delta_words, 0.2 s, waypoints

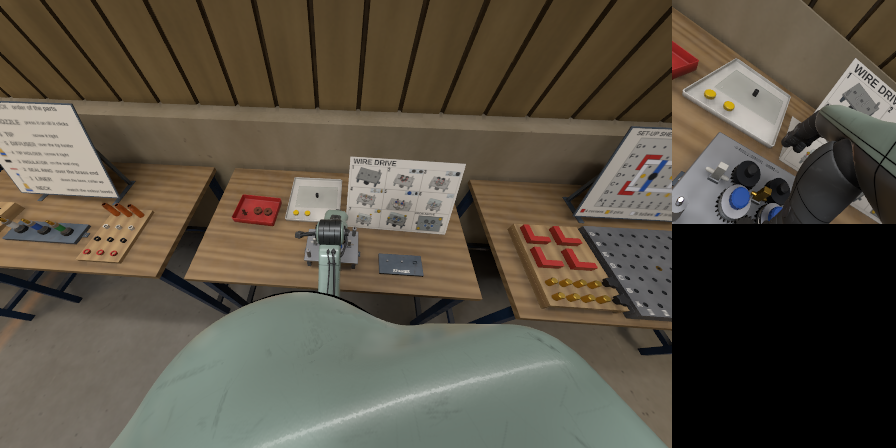R -16 735 447, 0 100 3, 15 -3 99, 115, tips 19 -11 147, 30 120 151, 8 125 150, -13 48 80. Base. Head -26 56. Camera 888, 0 83 56, 100 0 0

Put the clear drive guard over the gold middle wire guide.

R left 7 up 15 away 27 tipaway 0 close 17t501513501i501495499m500492499r500500499 B500500500 E501500
